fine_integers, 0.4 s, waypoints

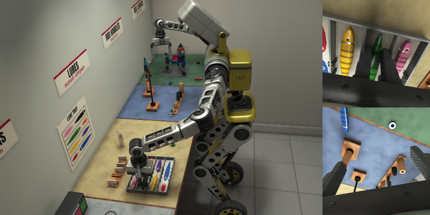R 417 -356 209, 0 22 -97, -87 -48 -11, 110. L 368 601 19, 0 0 -100, 100 -4 0, 16. Base. Camera 41 1533 1033, 18 -82 -54, -98 -15 -10
41704,-35592,20911,-25444,14779,1675,11000,36849,60138,1893,-22653,-21729,-6,1608,0,0,0

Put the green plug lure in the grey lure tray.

45485,-34606,21690,-26143,17376,98,11000,36824,60141,1886,-22651,-21737,2,1058,-10,3,3
